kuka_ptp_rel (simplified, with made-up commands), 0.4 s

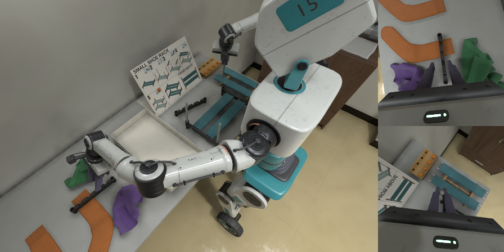R joints 116 40 -113 108 -93 94 -51, 479 -271 212, 18 -39 -90, -91 -42 -1, 11. L joints 100 63 -119 65 -102 73 -87, 506 633 98, 4 41 -91, 100 -8 0, 42. Torso joints 371. Base. Camera -21 598 960, 39 -43 -81, -76 -65 -2

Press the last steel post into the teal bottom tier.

R: PTP_REL {A1 -1.57, A2 -3.35, A3 0.70, A4 4.47, A5 1.84, A6 1.28, A7 11.53}
R: GRIP(0.0)
